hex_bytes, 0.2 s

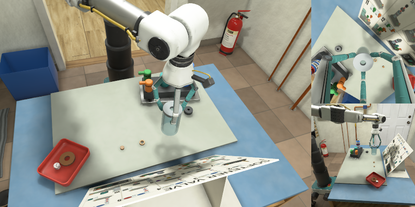R 76 538 426, 0 100 -1, -88 0 -48, 53, tips 0 -33 199, 28 16 199, -29 17 199. Base. Camera 1484, 3 76 65, 100 -5 0

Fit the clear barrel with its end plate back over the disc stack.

71D7016567FC7EC634C7C800800800800800800800800800800800800
